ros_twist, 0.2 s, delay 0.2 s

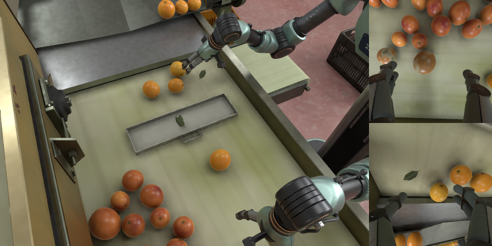R 529 -420 93, 24 -39 -89, 95 27 14, 93, tips 0 -56 145, 12 53 146, -12 54 147. L 702 237 156, 16 0 -99, 0 -100 0, 126, tips 0 75 145, 12 -74 147, -12 -74 147. Camera 923 312 874, -24 -52 -82, -91 42 0

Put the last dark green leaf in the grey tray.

right_twist: {linear: {x: -0.002, y: -0.006, z: -0.027}, angular: {x: -0.01, y: 0.30, z: 0.66}}
right_gripper: {position: 0.064}
right_thumb: {thumb_x: 0.000, thumb_y: 0.020, thumb_z: -0.002}
right_index: {index_x: 0.000, index_y: -0.043, index_z: -0.048}
right_middle: {middle_x: 0.000, middle_y: -0.038, middle_z: -0.050}
left_twist: {linear: {x: 0.000, y: 0.000, z: 0.000}, angular: {x: 0.00, y: 0.00, z: 0.00}}
left_gripper: {position: 0.126}
left_thumb: {thumb_x: 0.000, thumb_y: 0.000, thumb_z: 0.000}
left_index: {index_x: 0.000, index_y: 0.000, index_z: 0.000}
left_middle: {middle_x: 0.000, middle_y: 0.000, middle_z: 0.000}
